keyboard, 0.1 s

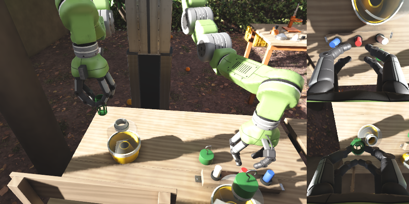R -171 339 460, -1 100 0, 100 1 -10, 25, tips 18 -20 146, 18 21 146, -18 7 142, -18 -7 142. L 283 486 356, 0 100 0, -98 0 20, 33, tips 19 25 146, 18 -24 146, -18 -25 146, -18 24 146. Base. Camera 1447, 0 60 80, 100 1 0

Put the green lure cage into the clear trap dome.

R> d14 f3 s2 x14
